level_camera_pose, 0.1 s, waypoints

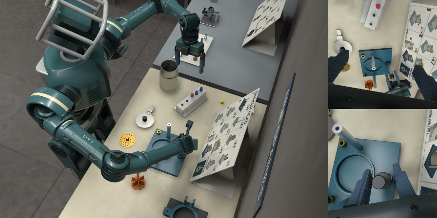R 123 1324 824, 2 84 54, 100 0 -3, 36. L 149 1121 1094, 6 97 -25, 81 -19 -55, 110. Base. Camera 2294, 3 79 61, 100 -3 0
R531831456502584554600500497036 L537780524506597475581481445110 B500500500

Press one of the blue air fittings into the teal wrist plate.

R531831456502584554600499498037 L537781524505597475581481444110
